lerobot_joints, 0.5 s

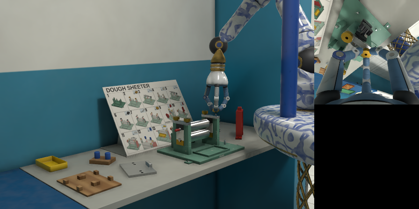R joints -7 24 53 129 -21 37 -146, 242 293 169, -9 8 -99, -76 -65 2, 18, tips 0 -18 146, 15 8 145, -15 8 146. Torso joints 589. Base. Camera -1122 774 407, 97 -17 -15, -18 -98 -3
{"j1.pos": -6.8, "j2.pos": 24.0, "j3.pos": 53.0, "j4.pos": 129.4, "j5.pos": -21.1, "j6.pos": 36.6, "j7.pos": -146.2, "grip.pos": 13, "thumb_x.pos": 0.0, "thumb_y.pos": -18.2, "thumb_z.pos": 146.2, "index_x.pos": 14.5, "index_y.pos": 7.8, "index_z.pos": 145.2, "middle_x.pos": -15.1, "middle_y.pos": 7.7, "middle_z.pos": 145.8, "t1.pos": 588.9, "forward.pos": 0.0, "left.pos": 0.0, "turn_left.pos": 0.0}

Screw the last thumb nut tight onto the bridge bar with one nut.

{"j1.pos": -7.7, "j2.pos": 24.7, "j3.pos": 52.1, "j4.pos": 129.8, "j5.pos": -22.0, "j6.pos": 35.6, "j7.pos": -145.5, "grip.pos": 2, "thumb_x.pos": 0.0, "thumb_y.pos": 4.8, "thumb_z.pos": 133.2, "index_x.pos": -1.6, "index_y.pos": -6.1, "index_z.pos": 134.1, "middle_x.pos": 3.9, "middle_y.pos": -10.3, "middle_z.pos": 131.7, "t1.pos": 588.9, "forward.pos": 0.0, "left.pos": 0.1, "turn_left.pos": 0.0}
